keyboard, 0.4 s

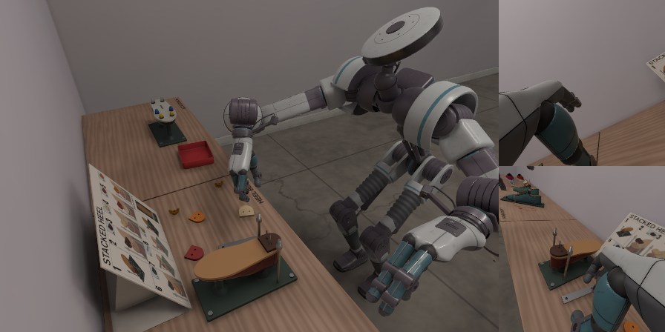R -8 606 758, 24 96 -12, -43 0 -90, 38, tips 22 18 143, 22 98 145, 9 55 92. L 233 480 316, -50 78 -37, 63 62 46, 119, tips 21 14 152, 30 -130 154, 6 -130 154. Base. Camera 761, -2 56 83, 100 3 0

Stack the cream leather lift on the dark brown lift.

R> a19 f62 w63 q25 x1
